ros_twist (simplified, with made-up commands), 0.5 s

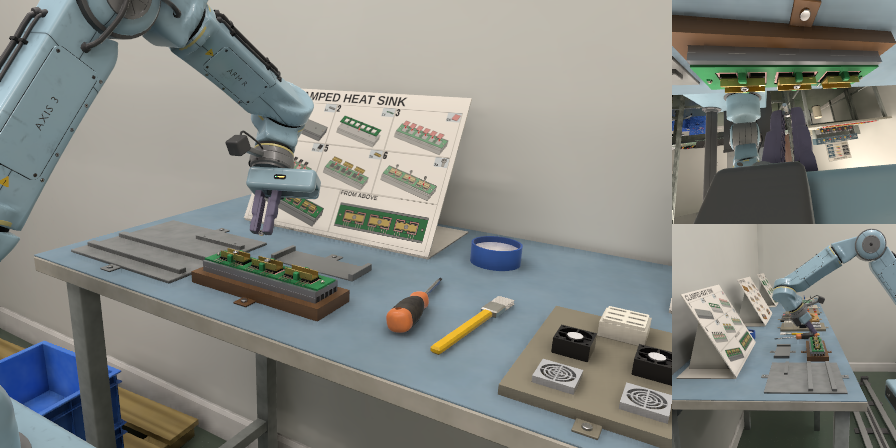R 472 -100 90, -55 -20 -81, 34 -94 1, 8. Base. Camera -156 -639 335, 81 52 -28, 54 -84 2

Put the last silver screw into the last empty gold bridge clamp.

twist: {linear: {x: -0.101, y: -0.144, z: -0.043}, angular: {x: -0.02, y: 0.16, z: -0.63}}
gripper: {position: 0.005}
cmd_vel: {linear: {x: 0.000, y: 0.000}, angular: {z: 0.000}}
